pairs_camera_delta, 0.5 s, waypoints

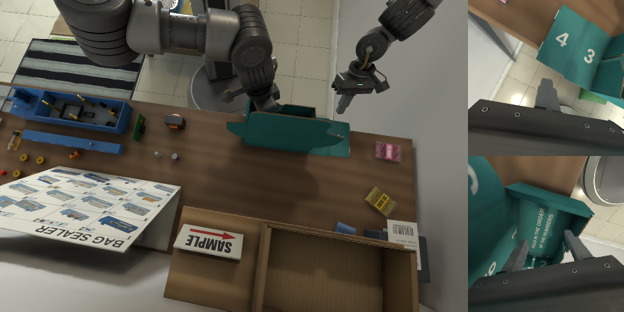R 97 -124 641, 26 30 92, -31 -87 38, 69. L 359 -156 711, -4 66 75, -99 6 -11, 0. Base. Camera 1456, -3 -26 -97

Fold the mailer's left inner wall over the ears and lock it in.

R: position x=+21 y=+23 z=+62 rotation rx=+9.1 ry=+18.7 rz=+22.6 grip=+1 | L: position x=-2 y=+33 z=+46 rotation rx=-6.8 ry=+7.9 rz=+14.2 | base forward=+0 left=+0 turn_left=-0.1
